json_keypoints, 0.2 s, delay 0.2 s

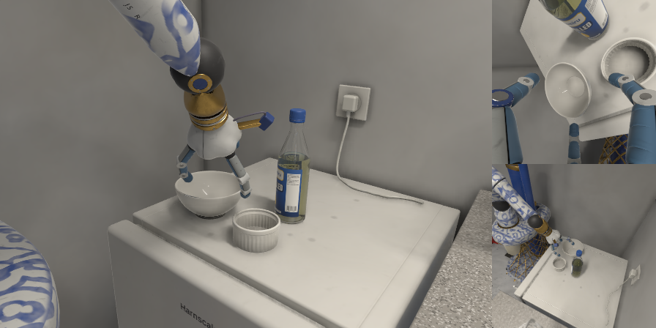R 117 513 978, -29 51 -81, 22 -79 -58, 116, tips 0 -66 147, 57 33 147, -57 33 147. Camera 554 37 1226, -59 73 -34, 78 63 3
{"arm": {"points": [152.0, 451.8, 1075.0, 102.3, 566.6, 1017.1, 132.5, 459.8, 938.7], "thumb": [0.0, -66.0, 146.7], "index": [57.1, 33.0, 146.7], "middle": [-57.0, 33.2, 146.7]}}

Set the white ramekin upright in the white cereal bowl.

{"arm": {"points": [188.0, 497.1, 1094.2, 142.0, 578.5, 992.8, 205.6, 462.6, 961.9], "thumb": [0.0, -65.2, 146.6], "index": [56.4, 32.6, 146.7], "middle": [-56.3, 32.7, 146.7]}}
